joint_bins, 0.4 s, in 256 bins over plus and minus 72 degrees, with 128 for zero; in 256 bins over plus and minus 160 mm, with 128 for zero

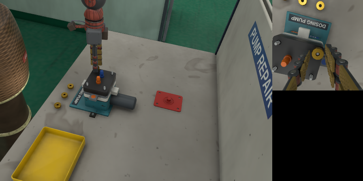R joints 15 16 39 98 0 27 -11, 513 -129 156, 0 0 -100, 8 100 0, 34. Torso joints 365. Camera 524 -852 737, 16 69 -71, 99 -13 10

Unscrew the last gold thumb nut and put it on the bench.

128 129 128 128 128 127 128 66 128
